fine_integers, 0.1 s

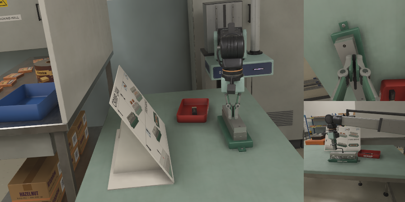R 948 -183 107, 0 0 -100, -22 -98 0, 4. Base. Camera 2011 -414 557, -94 -3 -34, 0 100 -9
94840,-18348,10656,31221,-3457,-52,435,0,0,0

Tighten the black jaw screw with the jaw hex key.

94523,-19266,10757,30913,-5588,-50,0,2,0,-1
